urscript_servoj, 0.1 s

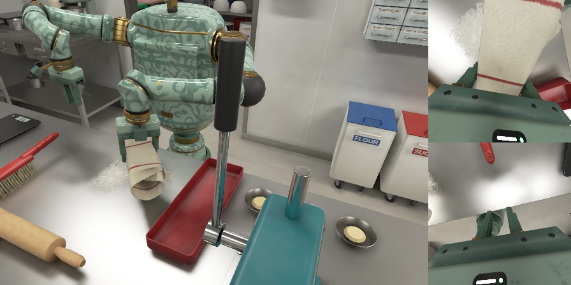R joints 119 50 -107 120 -108 101 -144, 405 -206 151, -3 0 -100, 0 -100 0, 30. L joints 92 36 -85 98 121 -107 -36, 502 145 97, 3 -7 -100, -74 67 -7, 78. Torso joints 334. Base. Camera 1023 627 592, -76 -35 -55, -44 90 2
servoj([2.0690, 0.8644, -1.8623, 2.0956, -1.8781, 1.7593, -2.5056]) # right
rq_move(186) # right
servoj([1.6057, 0.6246, -1.4790, 1.7082, 2.1069, -1.8672, -0.6369]) # left
rq_move(75) # left
set_torso([0.334])
set_base([0.000, 0.000, 0.0000])

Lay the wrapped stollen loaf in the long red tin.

servoj([2.0693, 0.8640, -1.8628, 2.0968, -1.8790, 1.7598, -2.5043]) # right
servoj([1.5534, 0.7181, -1.3995, 1.6958, 2.1179, -1.8974, -0.9718]) # left
rq_move(82) # left
